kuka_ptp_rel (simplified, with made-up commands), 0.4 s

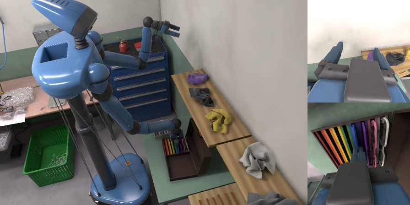R joints -4 13 66 0 -79 -78, 502 -184 49, 0 0 -100, 99 -14 0, 4. L joints 13 52 116 31 -102 -7, 676 234 743, 87 -32 -37, -35 -94 0, 94. Torso joints 801. Base. Camera 167 -1257 1463, 13 74 -66, 96 -26 -9

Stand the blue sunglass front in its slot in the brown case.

R: PTP_REL {A1 0.02, A2 0.29, A3 -1.05, A4 0.02, A5 0.73, A6 -0.03}
R: GRIP(18.9)
